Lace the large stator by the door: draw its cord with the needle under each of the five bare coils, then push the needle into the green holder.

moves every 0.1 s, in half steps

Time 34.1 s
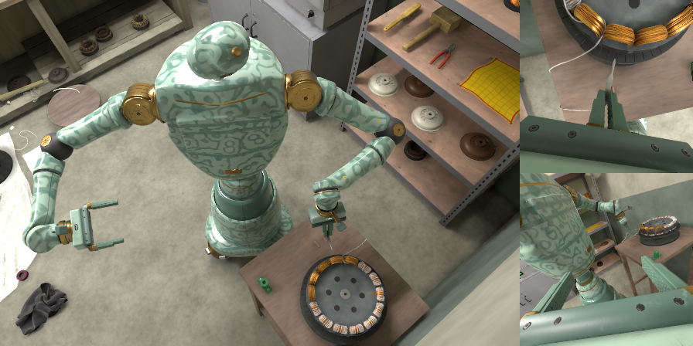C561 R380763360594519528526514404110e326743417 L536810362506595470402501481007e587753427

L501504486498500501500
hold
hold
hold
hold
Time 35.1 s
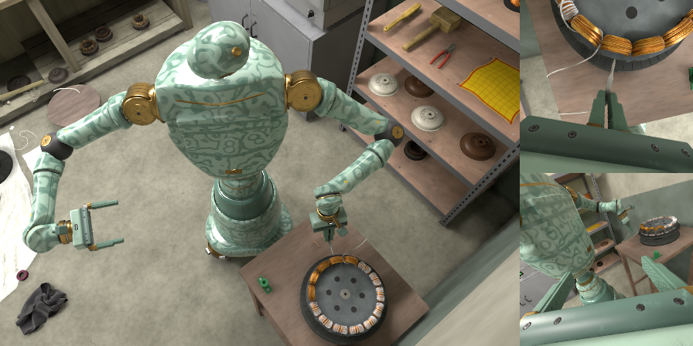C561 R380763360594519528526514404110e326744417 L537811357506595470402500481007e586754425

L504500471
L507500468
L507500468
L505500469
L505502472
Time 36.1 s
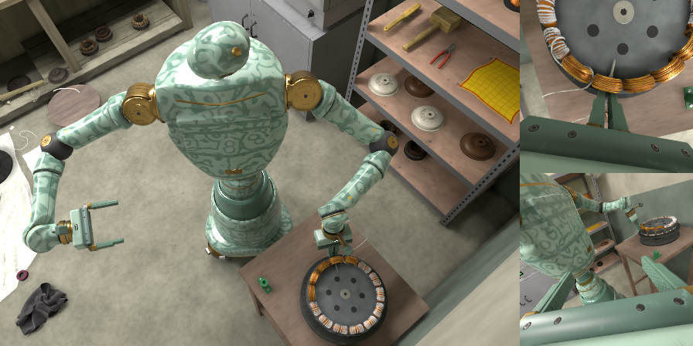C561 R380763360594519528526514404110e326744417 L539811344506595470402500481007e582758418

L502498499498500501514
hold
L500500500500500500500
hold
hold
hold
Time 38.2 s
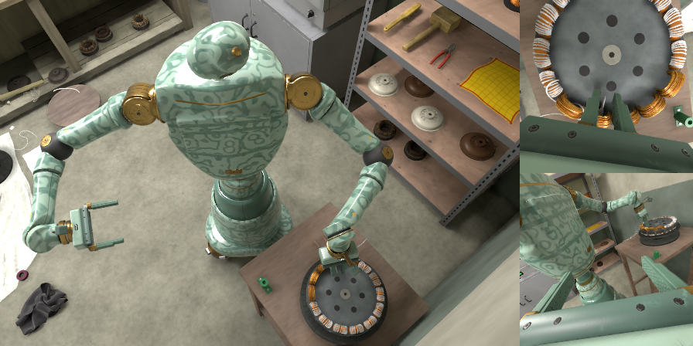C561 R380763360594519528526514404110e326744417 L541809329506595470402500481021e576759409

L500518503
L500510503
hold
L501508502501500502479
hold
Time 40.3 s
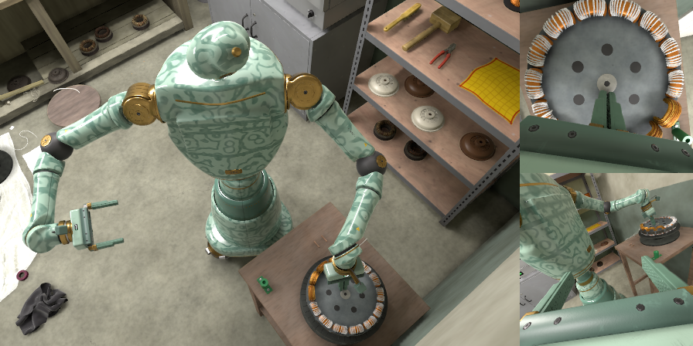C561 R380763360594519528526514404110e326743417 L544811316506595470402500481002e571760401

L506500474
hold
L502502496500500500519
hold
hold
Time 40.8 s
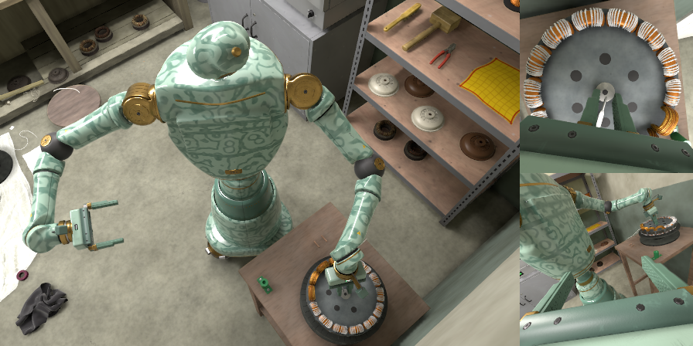C561 R380763360594519528526514404110e326743417 L545811314506595470402500481021e569760399

hold
hold
hold
hold
L499496511
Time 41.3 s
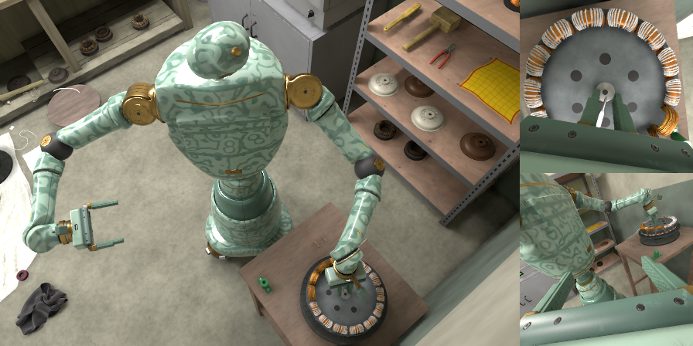C561 R380763360594519528526514404110e326744417 L545811314506595470402500481021e569760399

L497494524
L494494539
L490496550
L491500547500500500500
L494504539
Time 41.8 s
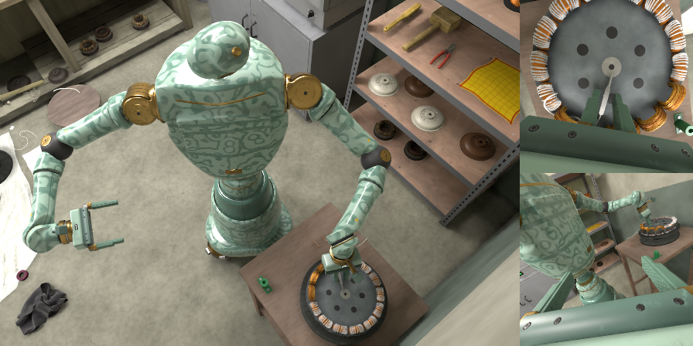C561 R380763360594519528526514404110e326744417 L543811325506595469402500481021e574759406

L495506528
L497508518
hold
hold
L500504506500500500479
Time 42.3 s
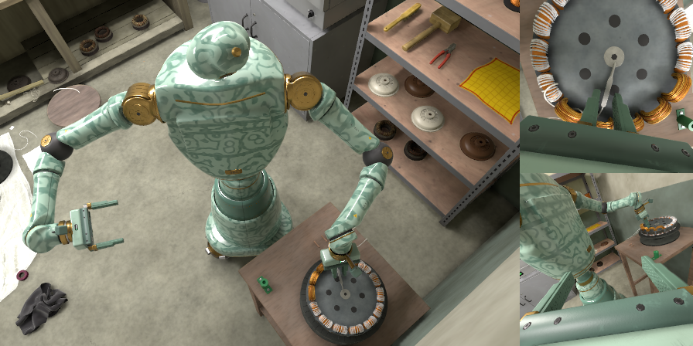C561 R380763360594519528526514404110e326744417 L542811328506595469402500481021e576759409

hold
hold
hold
L503504500
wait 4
L503490500
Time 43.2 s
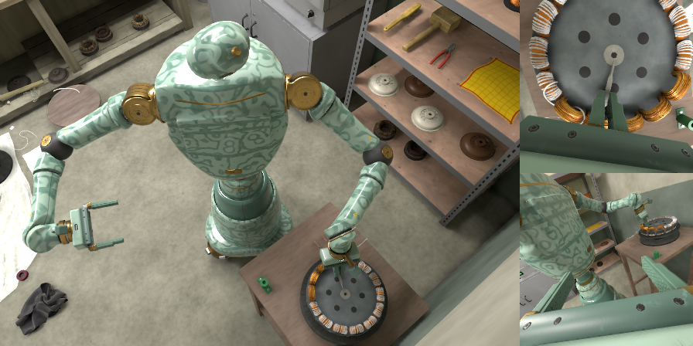C561 R380763360594519528526514404110e326744417 L542811329506595469402500481007e576759409

L503474500500500500500
L500452497497500503500
L499436498493500504500
L500426503493500504500
L504422507493498504500
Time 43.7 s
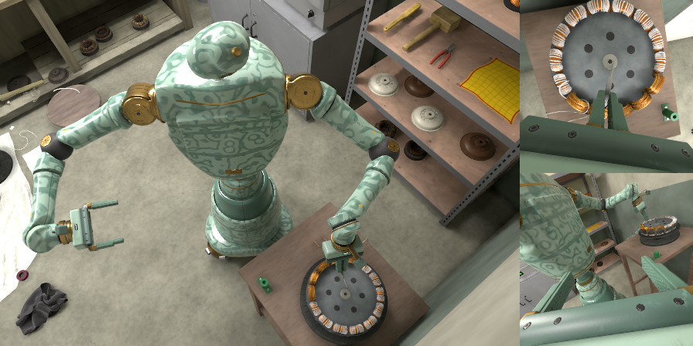C561 R380763360594519528526514404110e326744417 L543796329504593464402496481007e580754410

L505410515493498504500
L504400520491500505500
L505394525490500503500
L505392525490498503500
L507392523490498503500
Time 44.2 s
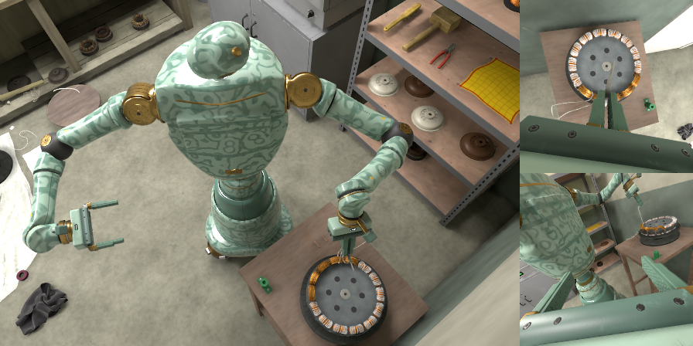C561 R380763360594519528526514404110e326744417 L544768335501590456402491480007e587741414

L507390523491500505500
L505390525490500506500
L505390525488498505500
L506392526487498506500
L508390525484500506500
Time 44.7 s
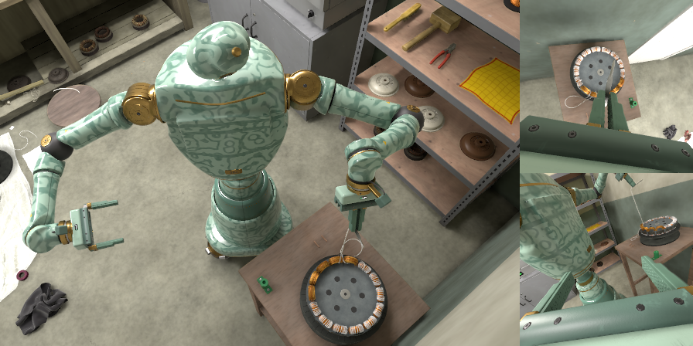C561 R380763360594519528526514404110e326744417 L546738343497584446403484480007e592728419

L506390526484500506500
L505392525484498506500
L505390525482498507500
L508392525484500509500
L508392525484500509500
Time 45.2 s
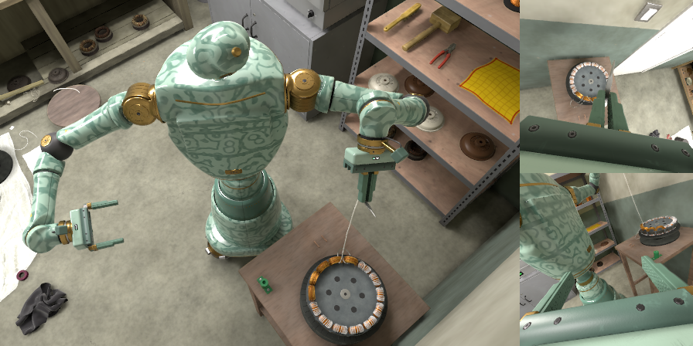C561 R380763360594519528526514404110e326744417 L548709350493574433405475483007e593718422

L506390526482500507500
L505390525481500506500
L505392525482500507500
L508392525481498508500
L508392525481498508500
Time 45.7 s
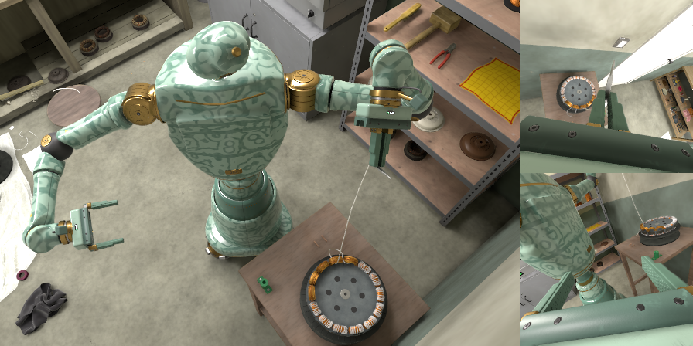C561 R380763360594519528526514404110e326744417 L550678358489561422407466487007e592708419

L506390526481500508500
L506392526481500508500
L507398523482500507500e486452499
L508406522482500507500e488452510
L507420518485500507500
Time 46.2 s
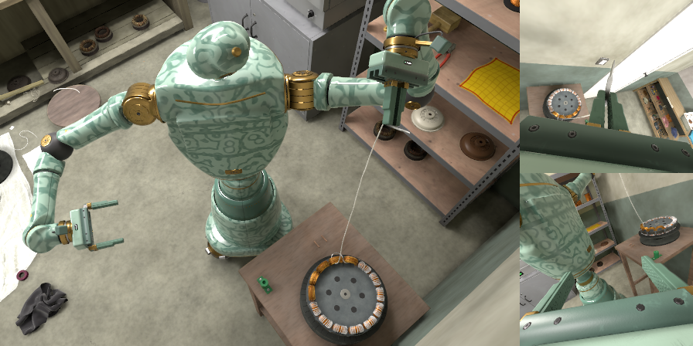C561 R380763360594519528526514404110e326744417 L552651365485547413410458493007e588694418

L505436515488500505500
L503452510490500503500
L502470506
L501496504498498501500
L500522503504496499500
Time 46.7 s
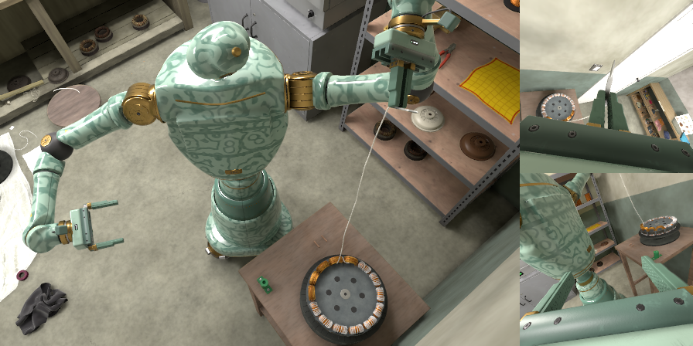C561 R380763360594519528526514404110e326744417 L552642367484542411411455495007e585689418

L498554501511496498500
L496580501516496497500
L495596504520494496500
L494606505523492496500
L492610506525492495500
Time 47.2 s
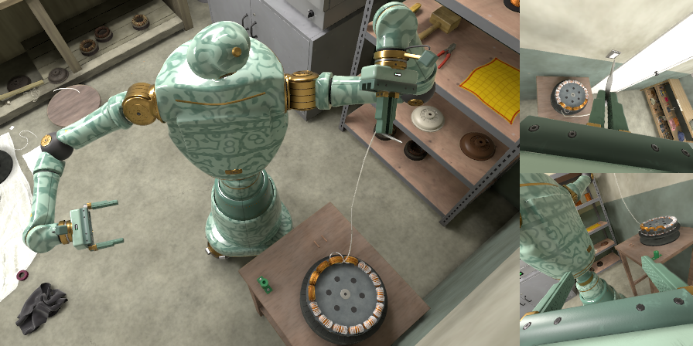C561 R380763360594519528526514404110e326744417 L551668367492557418410461482007e591698424

L494610505525494495500
L494610505525494495500
L497608505523492496500
L495608507523492496500
L494608505525492495500
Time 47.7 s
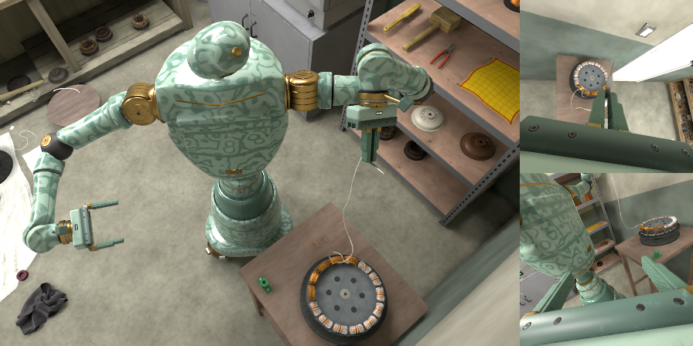C561 R380763360594519528526514404110e326744417 L550698368500573432410470468007e595708433

L494608505525492495500
L494610505524492498500
L497608505524492498500
L497608505525492495500
L495608507525492495500
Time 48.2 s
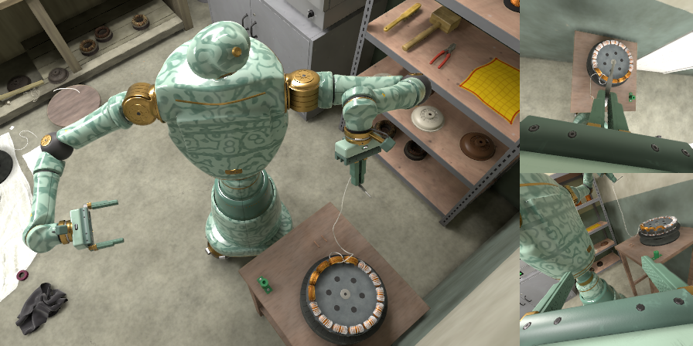C561 R380763360594519528526514404110e326744417 L549726369507586449412481457007e596714436

L494606505523492496500
L495606504523492496500
L497608505525492495500
L497606505525492495500
L494606505523492496500
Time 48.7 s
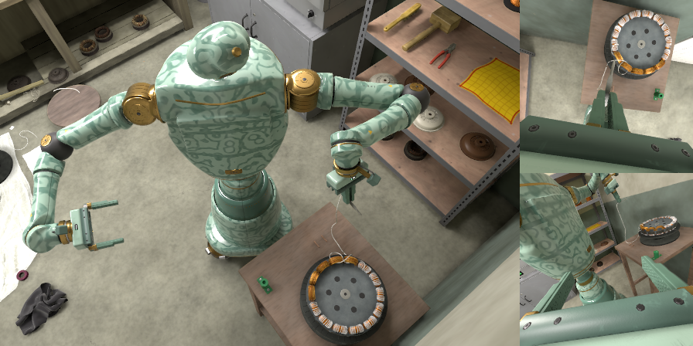C561 R380763360594519528526514404110e326744417 L547759369514595473416497446007e596719431

L490604503520492496500
L483602499517492496500
L469598492513494497500
L457590484507496496500
L442582476500496497500
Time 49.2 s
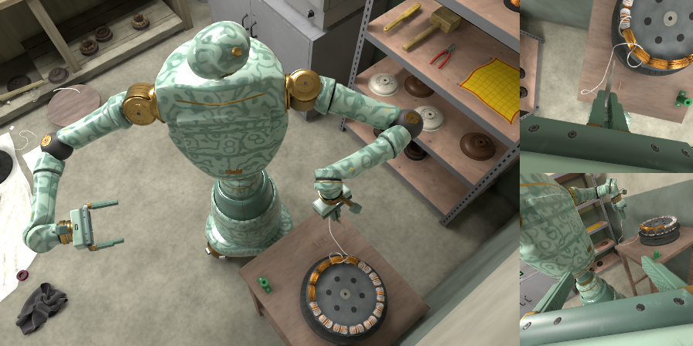C561 R380763360594519528526514404110e326744417 L541784367518597486419507442007e591729416

L431574469493498498500
L426568466489500499500
L423564466487500500500
L430556468487500500500
L441548471490500501500
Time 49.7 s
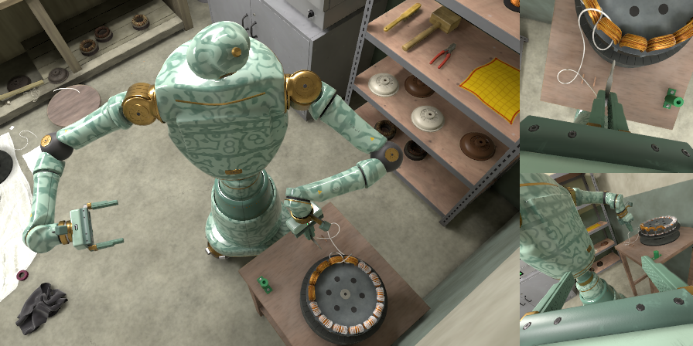C561 R380763360594519528526514404110e326744417 L521803359519596479420503440007e578744399

L461536473493500501500
L482524473
L499514474496500501500
L507508478
L508502488
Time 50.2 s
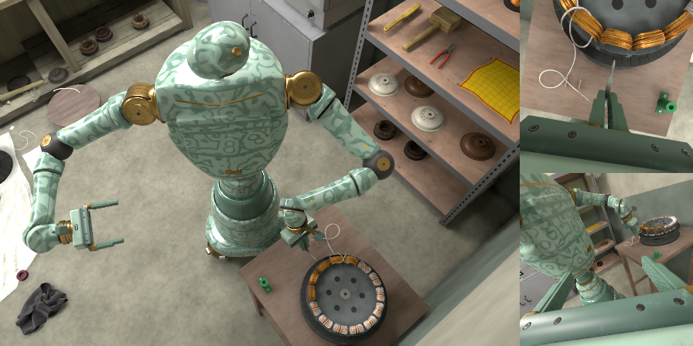C561 R380763360594519528526514404110e326744417 L516810351518595475420500440007e572749395

hold
hold
hold
hold
L505500493
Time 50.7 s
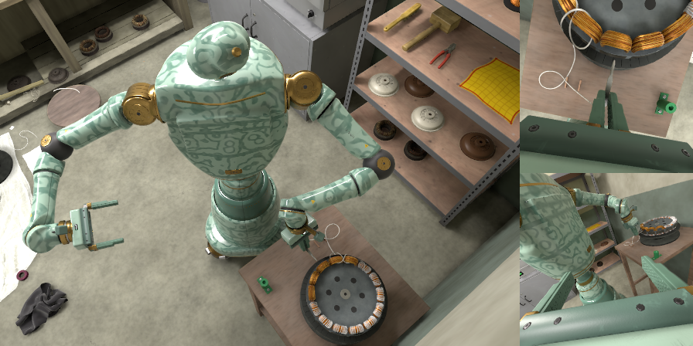C561 R380763360594519528526514404110e326744417 L517810351518595475420500440007e573749395

L511500485
L516500479
L520500475
L522500473
L520500475
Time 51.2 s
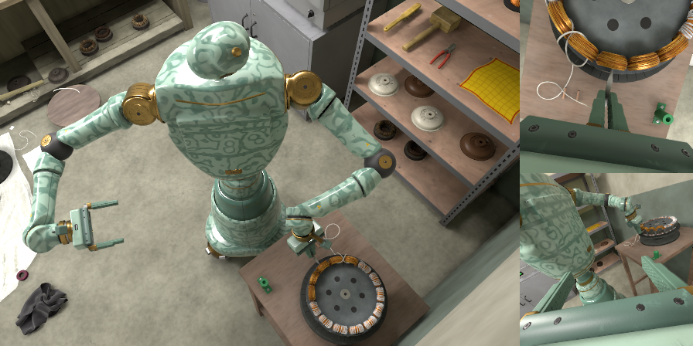C561 R380763360594519528526514404110e326744417 L521810345519595475420500440007e573748396

L519502476
L516502479
L513502481
L513500484
L511502488
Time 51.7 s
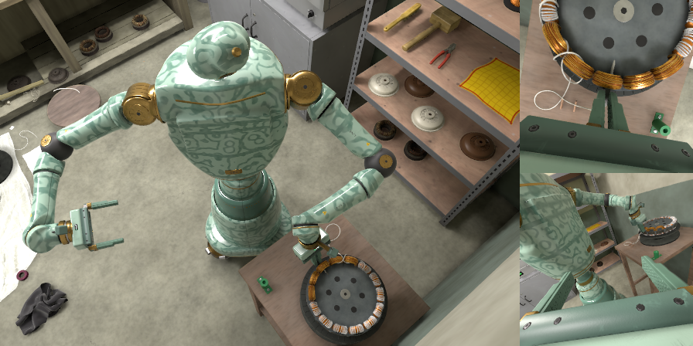C561 R380763360594519528526514404110e326744417 L525811339519595475420500440007e574748396

L508502491
L505500493
L502500499500500500514
hold
L500498500
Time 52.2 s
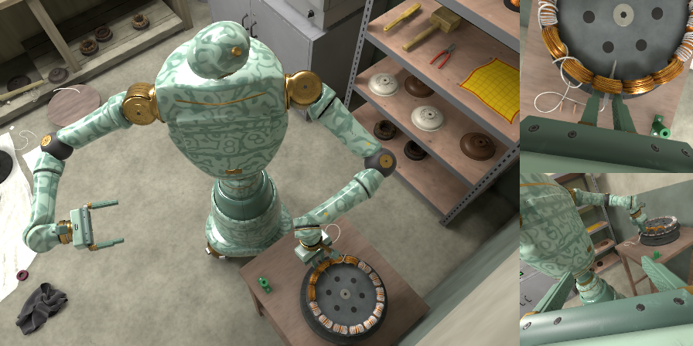C561 R380763360594519528526514404110e326744417 L526811338519595475420500440021e574748396

hold
hold
hold
L500488500
L498474501
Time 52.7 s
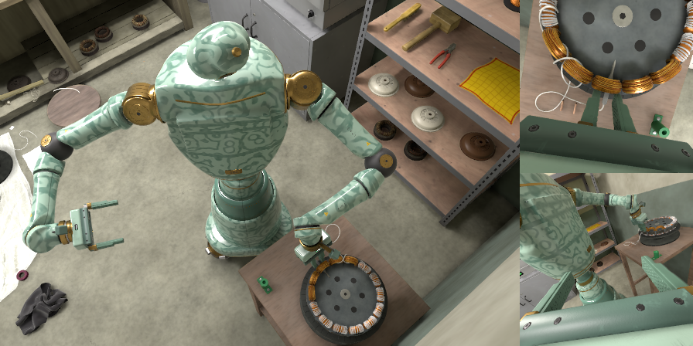C561 R380763360594519528526514404110e326744417 L526810338519595475420500440021e574747396

L500464500
L502458496
L508466488
L517478477
L525490465
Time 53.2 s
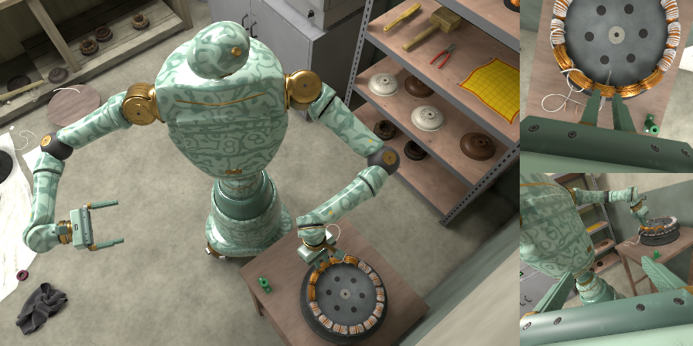C561 R380763360594519528526514404110e326744417 L529802334519595475420500440021e575743395

L530498458501500502500
L529502460
L524506469
L514520483
L506532495
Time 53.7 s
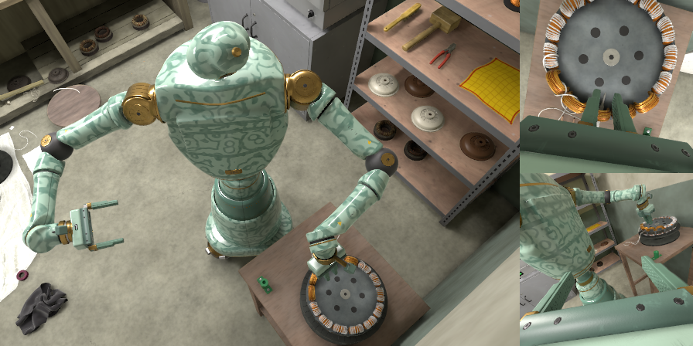C561 R380763360594519528526514404110e326744417 L535805326518595476420500440021e573744394

L500536500
L500532503
L498526504
L500518503
L500510503
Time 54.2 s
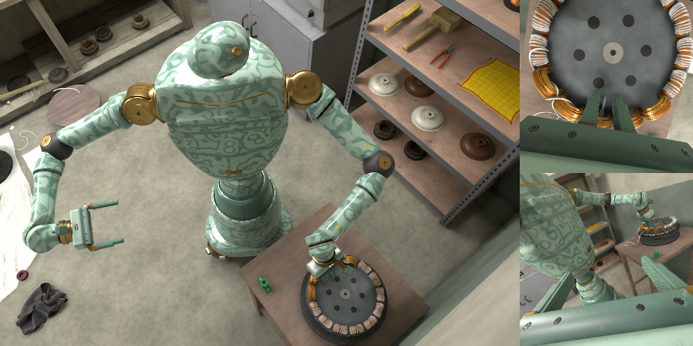C561 R380763360594519528526514404110e326744417 L534811326518595476420500440021e572748394

hold
hold
hold
L501506502500500500479
hold
hold
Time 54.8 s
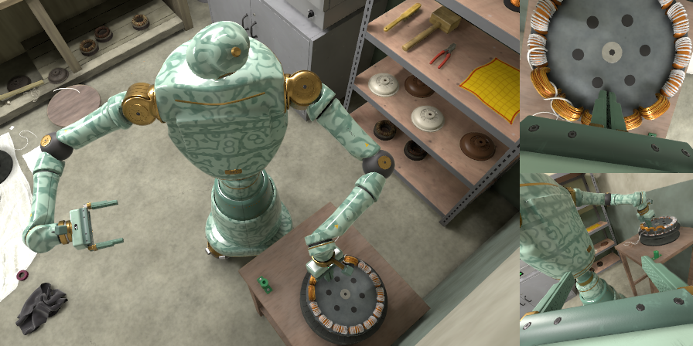C561 R380763360594519528526514404110e326744417 L534811326518595475420499440003e572748394

hold
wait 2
L509500495
L515496487
L522496473
L527496464
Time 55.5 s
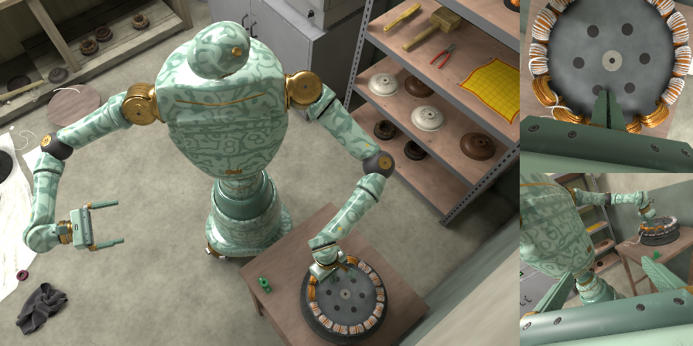C561 R380763360594519528526514404110e326744417 L536811324518595475420500440002e572747394

L530498461e491492487
L528498463
L522500471
L516502481
L508500491
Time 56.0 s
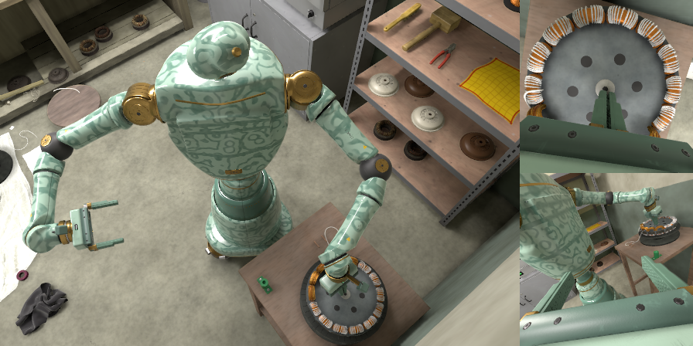C561 R380763360594519528526514404110e326744417 L544811314519595475420500440002e569746391

L505500496500500500519
hold
hold
hold
hold
hold
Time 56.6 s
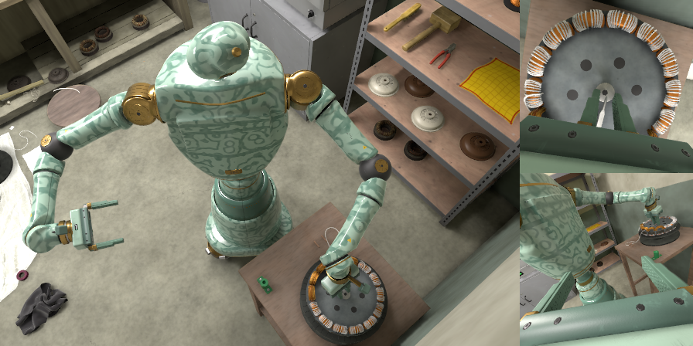C561 R380763360594519528526514404110e326744417 L544811313519595475420500440021e569747390

L492496509
L484492521
L476494534
L471498540
L473500536
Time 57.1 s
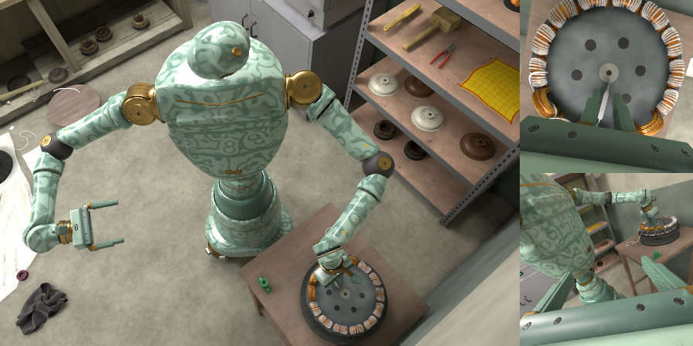C561 R380763360594519528526514404110e326744417 L539810321518595475420500440021e571746393

L476504531
L483508523
L490508516
hold
hold
hold
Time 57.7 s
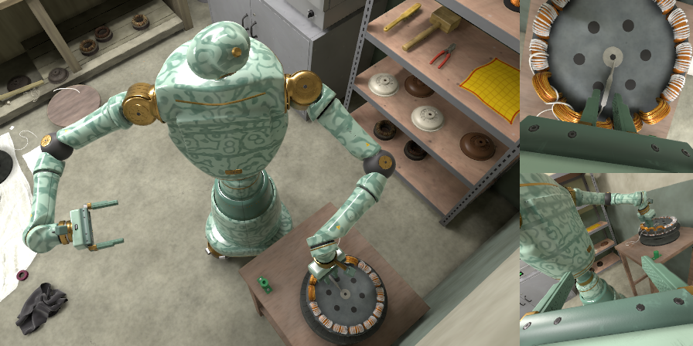C561 R380763360594519528526514404110e326744417 L536811325518595475420500440022e572747394

L498504504500500500478
hold
hold
L503502503503500500500
hold
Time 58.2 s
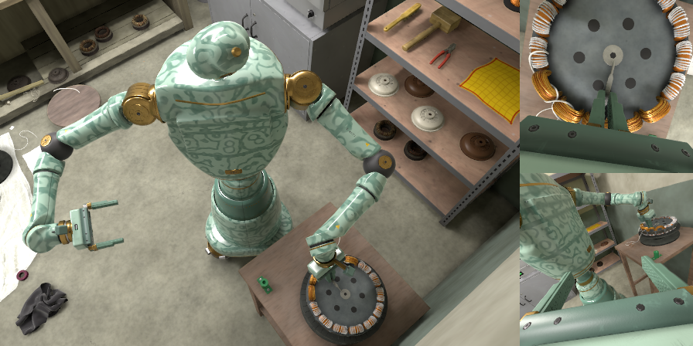C561 R380763360594519528526514404110e326744417 L535811325518595475420500440007e572747394

hold
L503490500500500500500
L503476500498500501500
L502454499495500504500
L500438503494500505500
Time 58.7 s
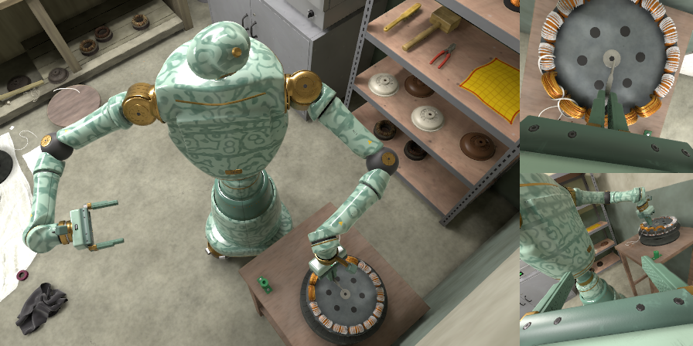C561 R380763360594519528526514404110e326744417 L536804325517595473420497440007e574745395

L500430506494500505500
L498426507494500508500
L497416515492500509500
L495406522489500509500
L494398526489500509500
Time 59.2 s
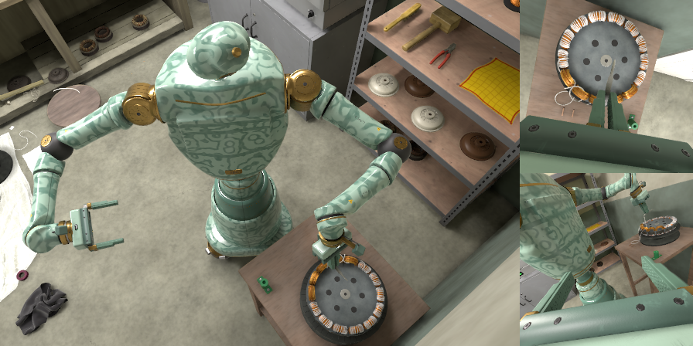C561 R380763360594519528526514404110e326744417 L535781330510593465420486441007e581735400

L494396526489500509500
L494396526489500509500
L494396526491502511500
L492396528491502511500
L492394528488500510500
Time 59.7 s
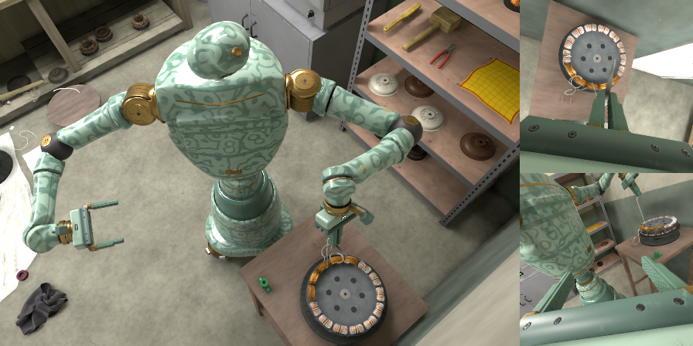C561 R380763360594519528526514404110e326744417 L533756337502590456422474444007e587724407

L494394526485500510500
L494394526485500510500
L494392526485500510500
L494394526485500510500
L492394528485502510500
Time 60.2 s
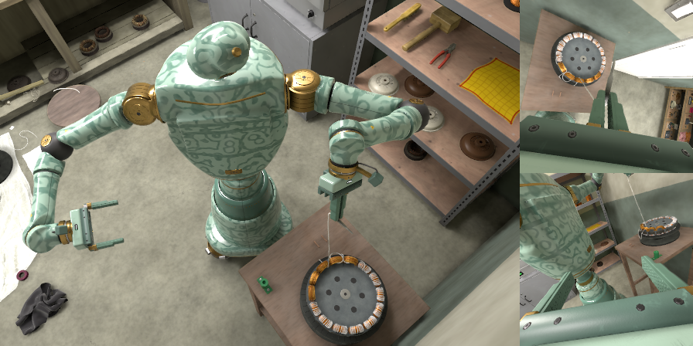C561 R380763360594519528526514404110e326744417 L532724346493582443425458449007e590714413

L493394529483502511500
L495394528483500511500
L495394528483500511500
L494394526483500511500
L494394526483500511500
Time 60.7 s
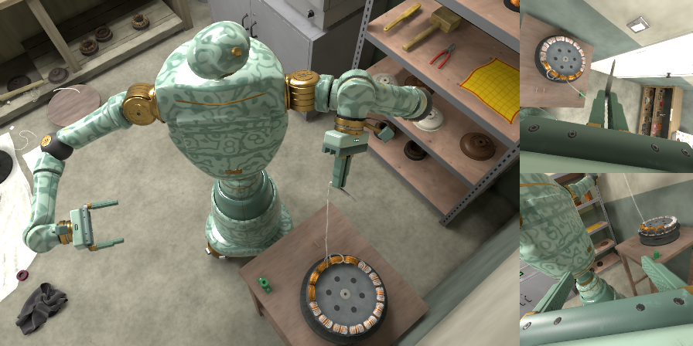C561 R380763360594519528526514404110e326744417 L530695354485571431430443457007e590705416

L495394528483502511500
L493396529483502511500
L494402526483500511500
L495412522484500509500
L496424520485500507500
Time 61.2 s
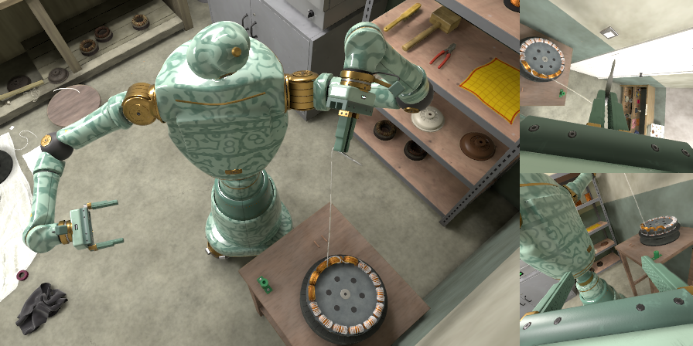C561 R380763360594519528526514404110e326744417 L529669361478558422436431467007e587694416

L497436518488500508500
L499454514492500506500
L499468508495500504500
L500482503
hold
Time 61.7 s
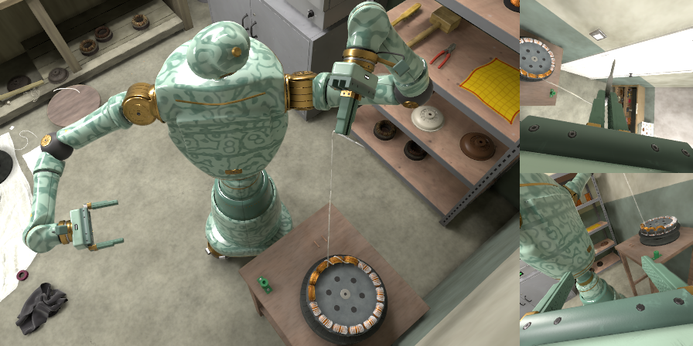C561 R380763360594519528526514404110e326744417 L528659364476553419439427471007e585689416

hold
hold
L501500502498500501500
hold
hold
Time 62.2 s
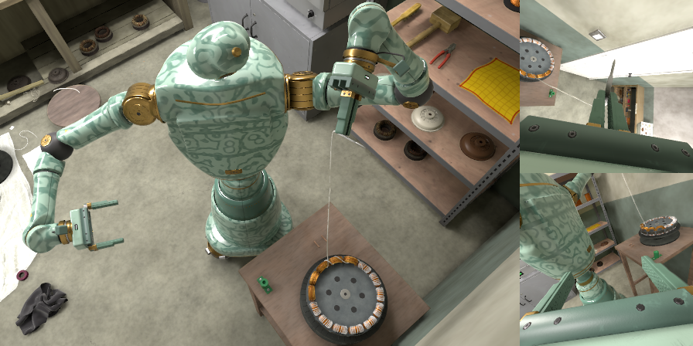C561 R380763360594519528526514404110e326744417 L529659364475552418439426471007e585690416

L498500501
hold
L498506501502500499500
L498520501506500498500
L498544501510498497500
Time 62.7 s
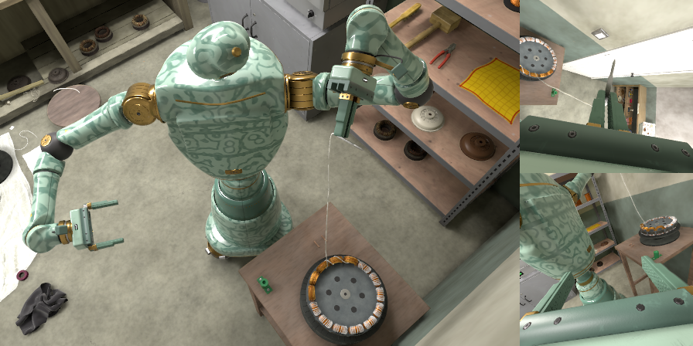C561 R380763360594519528526514404110e326744417 L528663364476555420438428469007e585690416

L496572501516496494500
L494594502522496495500
L493606501526494494500
L491612502528494492500
L491614505528494492500
